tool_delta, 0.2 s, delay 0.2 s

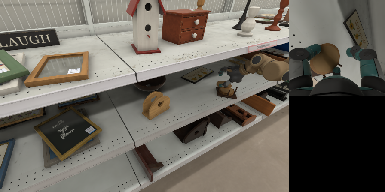R 502 449 803, -37 75 55, 51 -33 79, 73, tips 0 -52 119, 32 18 117, -46 27 120. Camera 1169, 0 58 81, 100 0 0

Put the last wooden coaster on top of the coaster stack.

R469533498497492508489t500508499i505503502m510494498
